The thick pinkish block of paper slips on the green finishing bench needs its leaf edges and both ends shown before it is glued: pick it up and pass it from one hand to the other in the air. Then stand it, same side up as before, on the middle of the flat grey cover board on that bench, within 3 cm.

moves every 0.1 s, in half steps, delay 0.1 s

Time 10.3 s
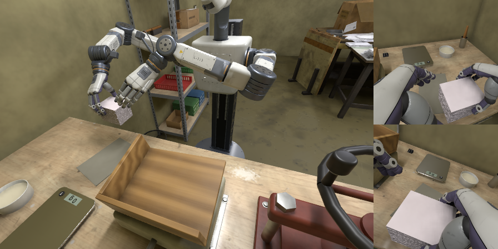C537 R414587404531594485456500410072t514504624i521591626m504592625r487592621l472588609e410538517 L440571399442577528544500590096t515512623i521394624m504394625r487393622l472396602e554563386

hold
hold
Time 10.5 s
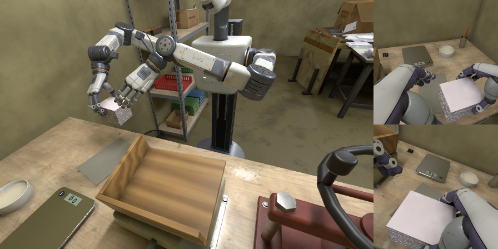C537 R413587404531594485456500410072t514504624i521591626m504592625r487592621l472588609e410538516 L439571399442577528544500590096t515512623i521394624m504394625r487393622l472396602e554563386

hold
hold
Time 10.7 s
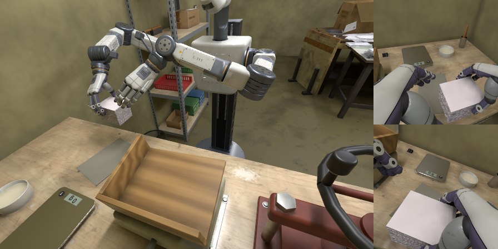C537 R414587404531594485456500410072t514504624i521591626m504592625r487592621l472588609e410538517 L439571399442577528544500590096t515512623i521394624m504394625r487393622l472396602e554563386

hold
R499498498 L499502498
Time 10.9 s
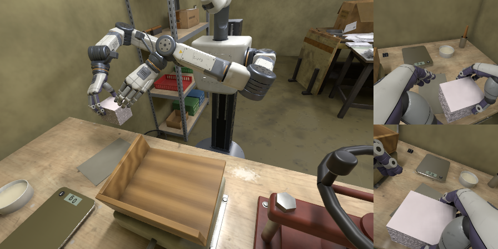C537 R414587404531594485456500410072t514504624i521591626m504592625r487592621l472588609e410538517 L439571399442577528544500590096t515512623i521394624m504394625r487393622l472396602e554563386

R497500486500498500500 L490510483501498502500
R494504469500496500500 L482520464502496503500
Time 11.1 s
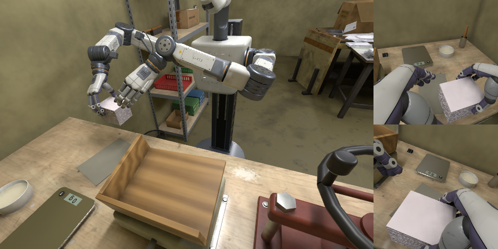C537 R413587404531594485456500410072t514504624i521591626m504592625r487592621l472588609e410537516 L439571399442577528544500590096t515512623i521394624m504394625r487393622l472396602e554563386

R491510452500494500500t503534496m501490499r500494501 L471532445504494502500
R489514444500494500500 L464540437504492502500
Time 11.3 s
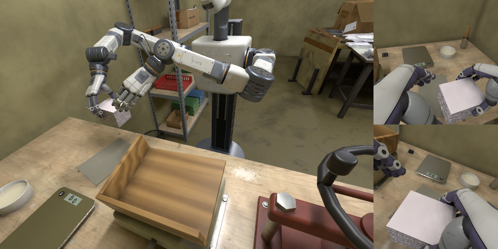C537 R413588401531594486458500409072t514504624i521591626m504592625r487592621l472588609e410537513 L437573394441576527542500591096t515512623i521394624m504394625r487393622l472396602e553565386

R487512445 L459544440502492503500
R489508453498496501500 L459544452503494505500
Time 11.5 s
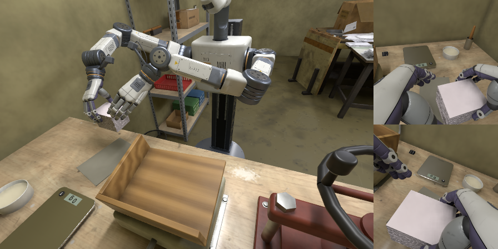C537 R412590395531594487460501408072t515504624i521591626m504591625r487592622l472588609e410537508 L433577388440575527540499592096t515512623i521394624m504394625r487393622l472396602e551567387

R492506461498496501500 L461544464502494503500e477518513
R494504469 L467540478
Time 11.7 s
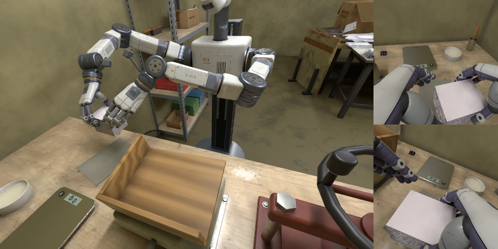C537 R411591390531594487461500408072t515504624i521591626m504591625r487591622l472588609e410537502 L429582383438574527538498592096t515512623i521394624m504394625r487393622l472396602e549570388

R496502481499498498500 L472532491e484498512
L478526501e489490509
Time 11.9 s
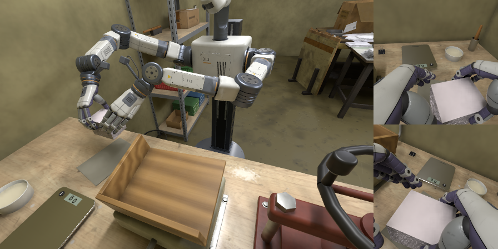C537 R410592387531594487462500408072t515504624i521591626m504591625r487591622l472588609e411538499 L425586381438574526537498593096t515512623i521394624m504394625r487393622l472396602e546571389

L482518508e491488508
L485516511e492490507
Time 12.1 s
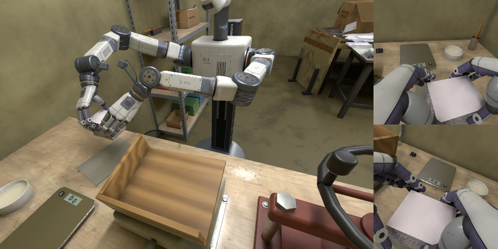C537 R410592387532594487462500407072t515504624i521591626m504591625r487591622l472588609e411539498 L423589381438574526537499593096t515512623i521394624m504394625r487393622l472396602e545570390

L488514507e494490506
L490512503e496490505
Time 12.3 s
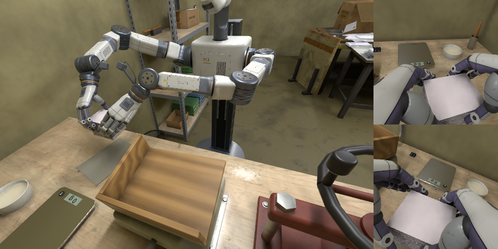C537 R410591387532594487462500407072t515504624i521591626m504591625r487591622l472588609e411539498 L422590382438574526537499593096t515512623i521394624m504394625r487393622l472396602e544570391

L495508503e499496503
hold
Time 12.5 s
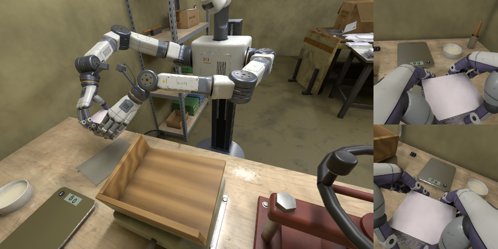C537 R410592387532594487462500407072t515504624i521591626m504591625r487591622l472588609e411539498 L421591382437574526537499593096t515512623i521394624m504394625r487393622l472396602e543569392

hold
hold
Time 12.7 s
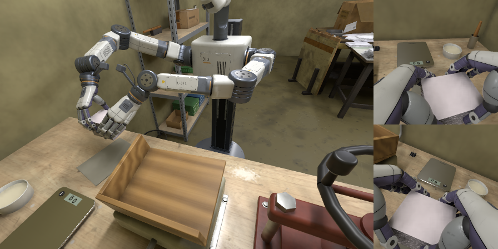C537 R410592387532594487462500407072t515504624i521591626m504591625r487591622l472588609e411538498 L421592383437574526537499593096t515512623i521394624m504394625r487393622l472396602e543568392

hold
Rt501534496r500495500
Lt500496501i500505501m500505500r500505500l500503502
hold
Li500507501m500505500r500505500l500503502
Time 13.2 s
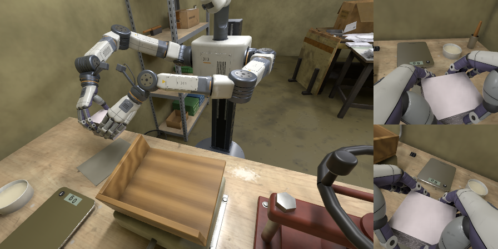C537 R410592387532594487462500407072t515504624i521591626m504591625r487592622l472588609e411538498 L421591383437574526537499593096t515511623i521395625m504395625r488394622l472396602e543568392

Lt500493500i500506500m500505500r500505500l500504502
Lt500494500i500505500m500505500r500505500
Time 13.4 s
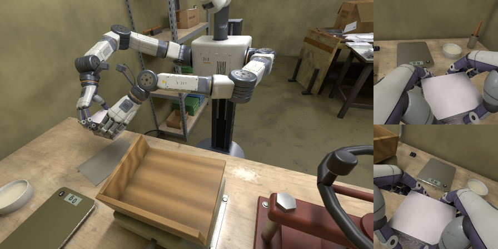C537 R410592387532594487462500407072t515504624i521591626m504591625r487592622l472588609e411538498 L421591383437574526537499593094t515508624i521400625m504399625r488398622l472399604e543568392

Lt500494500i500505500m500505500r500505500l500503502
Lt500495500i500505500m500505500r500505500
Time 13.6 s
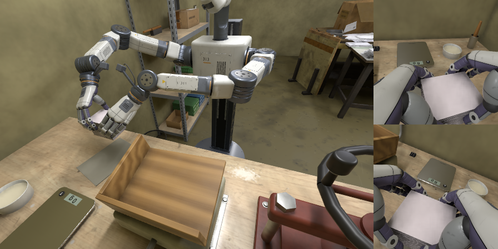C537 R410592387532594487462500407072t515504624i521591626m504591625r487592622l472588609e411538498 L421592383437574526537499593085t515503624i521404625m504402625r488402622l472401605e543568392

Lt500494500i500505500m500505500r500505500l500502501
Lt500494500i500499500m500505500r500505500l501505502
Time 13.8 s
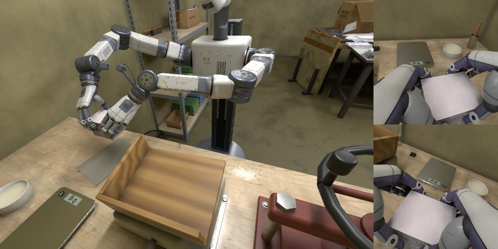C537 R410592387532594487462500407072t515504624i521591626m504591625r487592622l472588609e411538498 L421592383437574526537499593080t515501624i521406625m504405625r488404622l472403606e543568392

Lt500494500i500499500m500505500r500505500l500505502
Lt500494500i500504500m500501500r500501500l500506502
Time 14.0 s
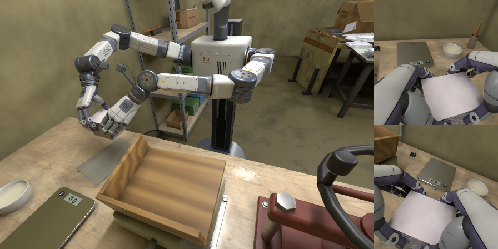C537 R410592387532594487462500407072t515504624i521591626m504591625r487592622l472588609e411538498 L421592383437574526537499593076t515498624i521406625m504407625r488407621l472406607e543568392

Lt500482500i500511501m500505500r500503500
Lt501470498i500517501m500508500r500504500
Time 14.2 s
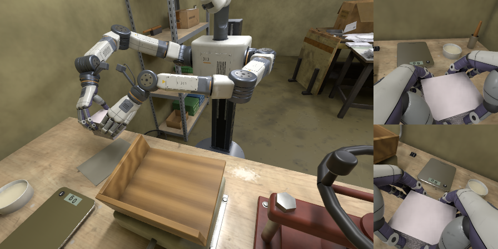C537 R410592387532594487462500407072t515504624i521591626m504591625r487592622l472588609e411538498 L421592383437574526537499593074t515497624i521408625m504407625r488407621l472410609e543568392

Lt501466496i500518500m500510499r500505500
Lt502466496i499519500m500511499r500506500l500501500
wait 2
R501500502t500517499i500491500m500495500r500497500
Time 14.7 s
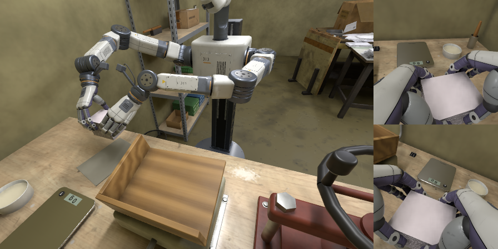C537 R410592387532594487462500407072t515504624i521591626m504592625r487592622l472588609e411538498 L421591383437574526537499593072t515495625i521408626m504408625r487408621l472412609e543568392

Rt501500500i500499500m500499500r500499500
Rt500498500i500502500m500502500r500502500l500501500
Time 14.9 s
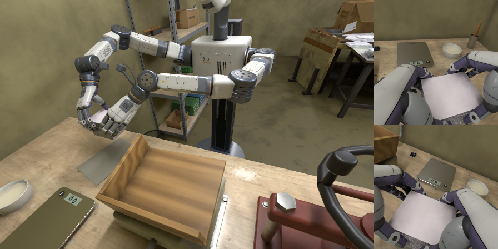C537 R410592387532594487462500407073t515504624i521591625m504592625r487592622l472588609e411538498 L421592383438574526537499593072t515496625i521408626m504408625r487408621l472412609e543568392

R500498500501500502500t500496500i500504500m500504500r500504500l500502500
Rt500489500i500510500m500511500r500511500l500510497
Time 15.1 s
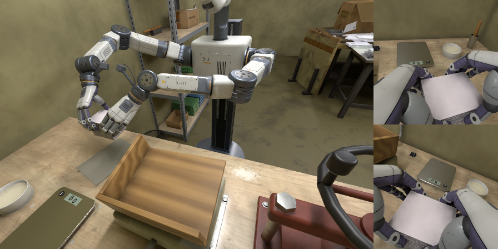C537 R410592387532594487462500407077t515501624i521593625m504593625r487593622l472589609e411539498 L421592383438574526537499593072t515496625i520409626m504408625r487408621l472412609e543568392

Rt501484498i500510500m500514500r500513500l500513495
R501500502t501489499m500510500l500511495
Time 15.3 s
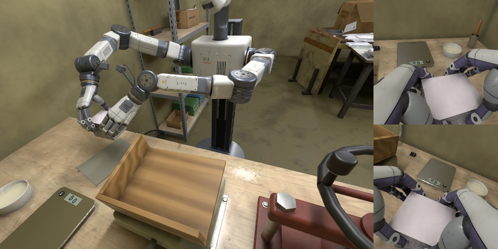C537 R410592387532594487462500407090t514495624i521600626m504599626r487600622l472594607e411538498 L421592383438574526537499593072t515496625i520408626m503408625r487408621l472412609e543568392

Ri500504499l500508496
hold
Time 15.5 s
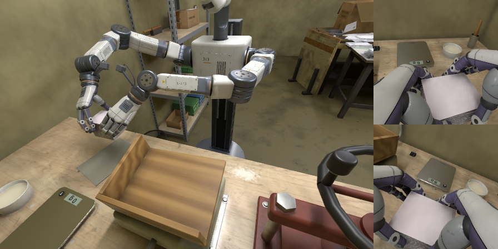C537 R410592387532594487462500407096t515486623i521602625m504606625r487606622l472601604e411538498 L421592383438574526537499593072t515496625i520409626m503408625r487408621l472412609e543568392

Ri500504499
R495486503
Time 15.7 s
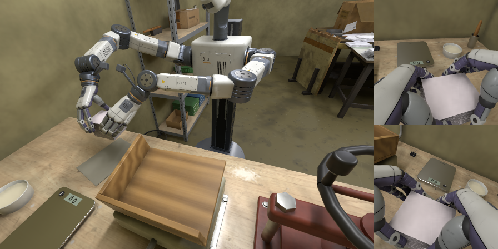C537 R410592387532594487462500407096t516487622i521605624m504606625r487607622l472604603e411538498 L421592383438574526537499593072t515496625i520408626m503408625r487408621l472412609e543568392

R488460507
R473434513 L499500494500498500500
